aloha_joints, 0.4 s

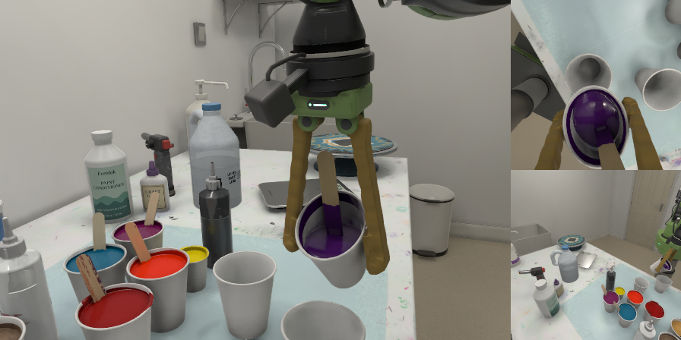R joints -70 21 160 -7 93 115, 219 388 160, 9 -9 -99, 71 71 0, 69. Torso joints 354. Camera -90 527 340, 94 -19 -29, -21 -98 -3
[-1.225, 0.362, 2.789, -0.128, 1.617, 2.009, 0.72, 0.354]

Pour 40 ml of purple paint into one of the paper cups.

[-1.226, 0.365, 2.790, -0.123, 1.621, 2.019, 0.65, 0.354]
